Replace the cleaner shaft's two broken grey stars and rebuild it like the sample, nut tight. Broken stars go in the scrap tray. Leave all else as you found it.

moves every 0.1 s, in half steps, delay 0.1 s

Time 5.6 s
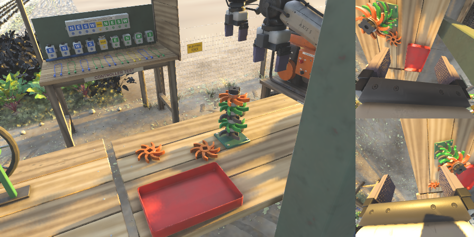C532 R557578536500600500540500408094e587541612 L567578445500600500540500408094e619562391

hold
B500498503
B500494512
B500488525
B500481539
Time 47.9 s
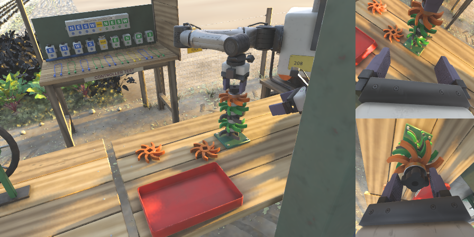C532 R548616483500600501574500433057e500576548 L579616448432550553562500579094e691587407

R500500500500616500500
R500498500500616500500
R500500500500616500500
R500500500500616500500e502492500
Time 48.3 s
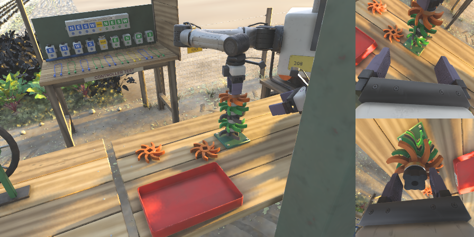C532 R548616482500600500490500401057e500575549 L579615448432550553562500579094e691587407

R500500500500618500500
R500500500500618500500
R500500500500616500500
R500500500500616500500e500490504
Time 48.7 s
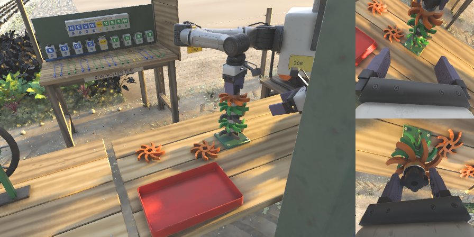C532 R548616483500600500425500433057e500574549 L579615448432550553562500579094e691587407

R500500500500616502500
R500500500500608502500
R500500500500570500500
R500500500500528500500
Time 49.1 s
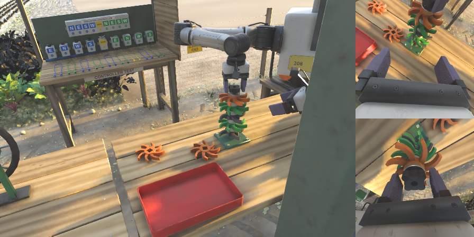C532 R548616483500600500400500505057e500573549 L579615448432550553562500579094e691587407

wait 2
R500500500500500500460
R500500500500500500460
R500500500500500500460
hold
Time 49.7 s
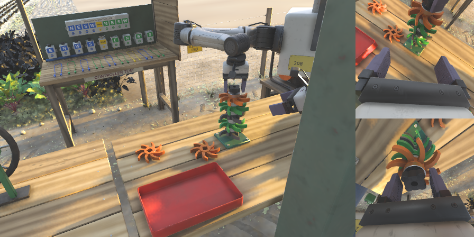C532 R548616483500600500401500511057e500573549 L579615448432550553562500579094e691587407

hold
R500500500500500500460
R498500500500500500460
R498500500500500500490
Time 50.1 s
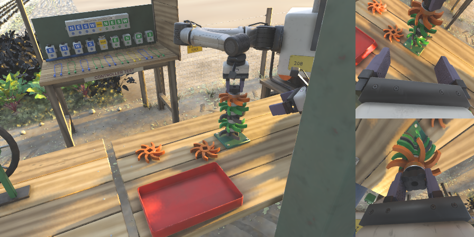C532 R548616482500600500401500511041e500573549 L580615448432550553562500579094e691587407

R498500500500492500490
R498500500500456500490
R498500500500416500500
R498500500500394500500e500502500
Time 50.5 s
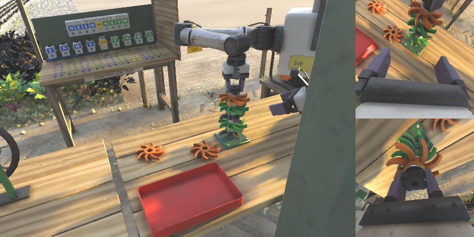C532 R548616482500600500400500490041e500573549 L580615448432550553562500579094e691587407

R498500500500390500500
R498500500500388500500
R498500500500388500500e500504500
R498500500500388500500
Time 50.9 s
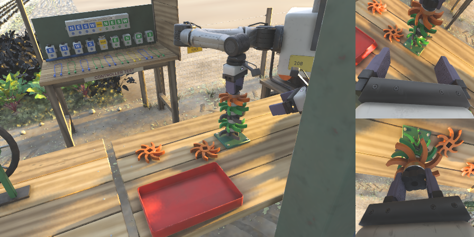C532 R548616482500600500437500422041e500574549 L580616448432550553562500579094e691587407

R498500500500390500500
R498500500500390500500e500504500
R498500500500390500500
R498500500500388500500
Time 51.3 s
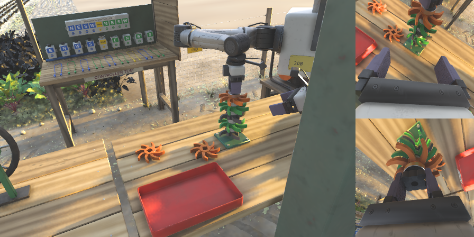C532 R548616482500600500512500401041e500575549 L580615448432550553562500579094e691587407

R498500500500388500500e502500498
R498500500500388500500
R498498500500390500500
R498494500500388500500
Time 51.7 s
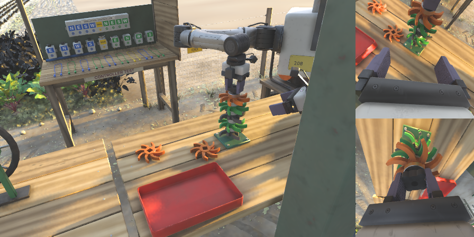C532 R548616482500600500585500447041e500576549 L580615448432550553562500579094e691587407

R498490500500396500500e500500500
R498490500500432500500e500492502
hold
hold
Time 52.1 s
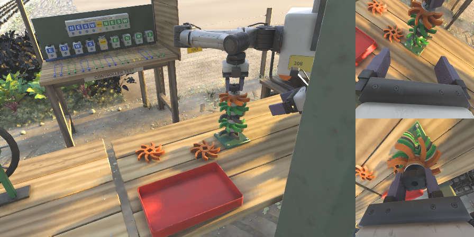C532 R548615482500600500600500494041e500576549 L579615448432550553562500579094e691587407

hold
hold
L500500500500500500460
L500500500500500500460
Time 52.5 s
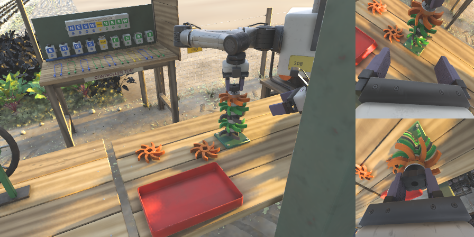C532 R548615482500600500600500494041e500575549 L579615448432550553562500579094e691587407

L500500500500500500460
L500500500500500500460
L500500500500500500460
L500500500500500500460
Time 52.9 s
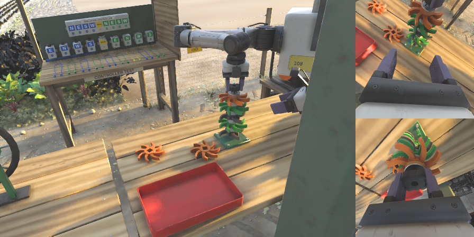C532 R548615482500600500600500494041e500575549 L580615448432550553562500579066e691587407

L500500500500500500460
L500500500500500500466
hold
hold
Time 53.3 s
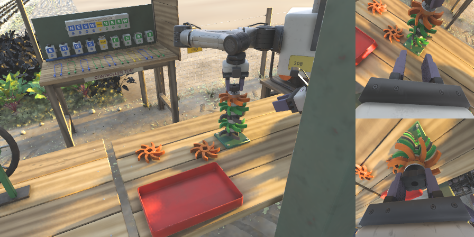C532 R548615482500600500600500494041e500575549 L580615448432550553562500579030e691587407

hold
hold
R500496500 L498502502
R500484500 L491512507
R498468500 L478526517
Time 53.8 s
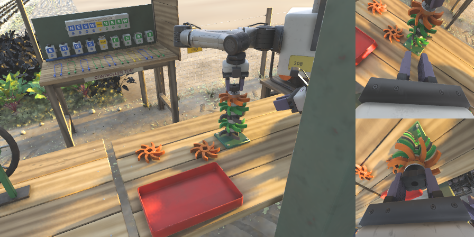C532 R548615482500600500600500494041e500575549 L579616448432550553562500579018e691587407

R489458505500506500500 L457548531
R473454511500514500500 L439564546
R448470520500528500500 L424566557
R423488529500542500500 L415558565
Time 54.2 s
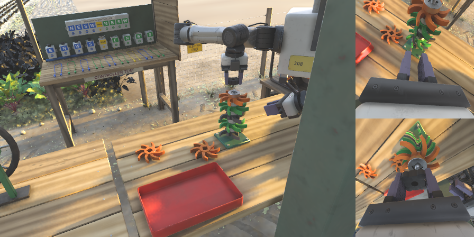C532 R544606484500600500599500487041e500573553 L570626456432550554562500579018e676593410

R406508538500554500500 L415538565
R396526541502558502500 L423518562e409488533
R404552538500554502500 L441504545
R417578530500546500500 L463500527
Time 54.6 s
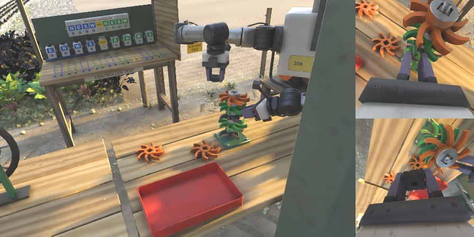C532 R527608491500600500590500456041e501577566 L554633468432550554562500578018e661593415

R435598526500538500500 L483500512
R444606521500532502500
R448612520500530502500
R446612519500530500500
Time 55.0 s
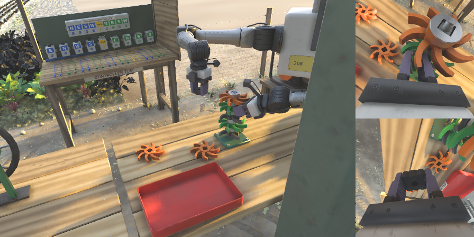C532 R511629497500600501571500430041e503584579 L549633472432550553562500579018e655592418

R448610520498530500500
R448610520498528502500
R452612518500526502500
R458610515500524500500
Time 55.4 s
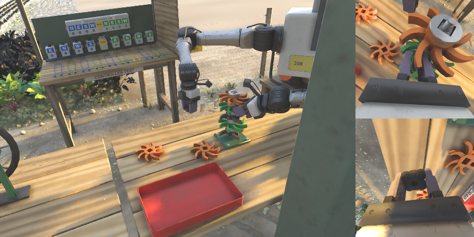C532 R501650501500600500556500417041e504587581 L549633472432550553562500579018e655592418

R471602510498516500500e494512481
R487588506498508500500e493508473
R496562500e495510476
R500536498
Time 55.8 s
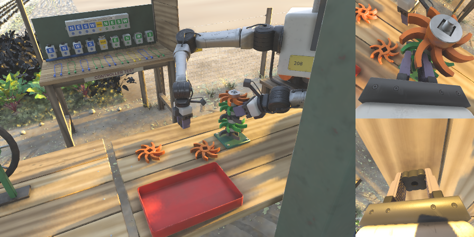C532 R494673504500600500545500411041e502590576 L549633472432550553562500579018e655592418

R502516498
hold
hold
hold
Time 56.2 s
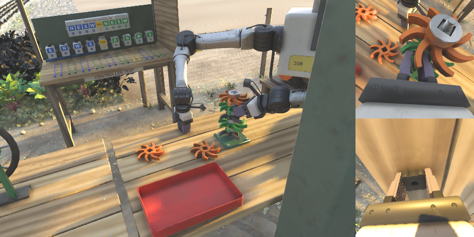C532 R494676503500600500545500411041e502591575 L549633472432550553562500579018e655592418

R500500500500500500511 L500500500500500500482
hold
hold
hold
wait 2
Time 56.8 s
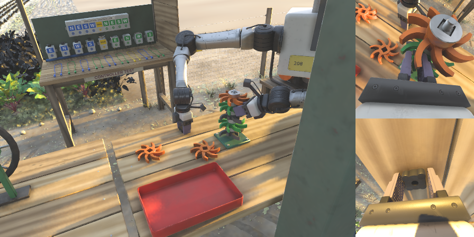C532 R494676503500600500545500411052e502591575 L549633472432550553562500579011e655592418

hold
hold
R500490500 L500492498
R500474500 L500480498
R502452502502504498500 L500454500502500500500
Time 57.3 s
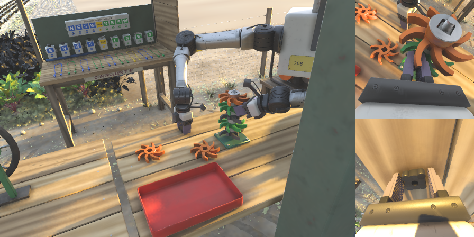C532 R494675503500600500545500411052e502591575 L550633471432550553562500579009e655592418

R506432501503508494500 L500424500
R516422502508522481500 L500402498
R533422506514538462500 L500396498
R545424509514552448500 L505406495
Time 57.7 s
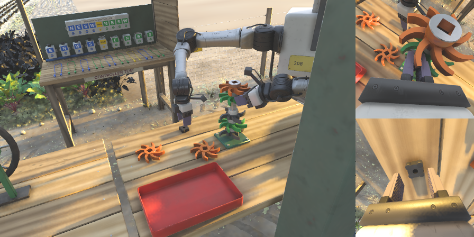C532 R496663504506600502539500408052e503588579 L550619471432550553562500579009e656583417

R551422506511560442500 L514424486
R553422506505562439500 L531450476e539474485
R553420502499562438500 L550476464
R552418500492562436500 L561494456
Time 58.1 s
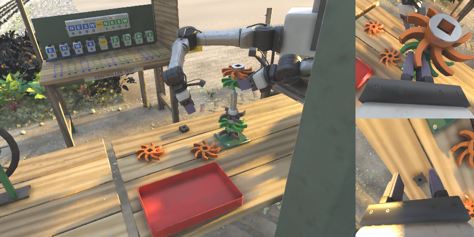C532 R507644505549587496493499400052e505586586 L554603468432550553562500579009e664573414

R550416498485562439500 L565506454
R544420499479558444500 L561514456
R536428498476552453500e541500574 L557528459
R528444497479542462500e535506560 L550544464e539526489
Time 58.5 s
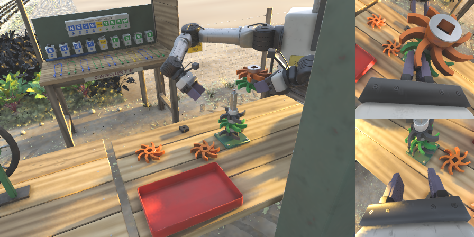C532 R516629505570562466457499410052e510585597 L566604459432550553562500579009e675577410

R518462498485530476500 L543556469e549542488
R510478497490516487500 L533564474
R502494500 L528574479
R500498500498502498500 L522570483
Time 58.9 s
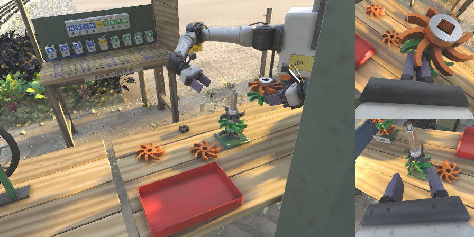C532 R521620505570543443437500422052e516586606 L576617452432550554562500579009e687588408

L520572485
L520574485
L522576485
L522574483
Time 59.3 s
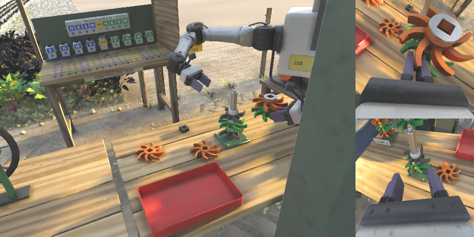C532 R521620505570542443437500423052e516586607 L579631449432550554562500578009e690597408

L520572483
L520572485e519548510
L520572485e522548512
L520574485e518550514
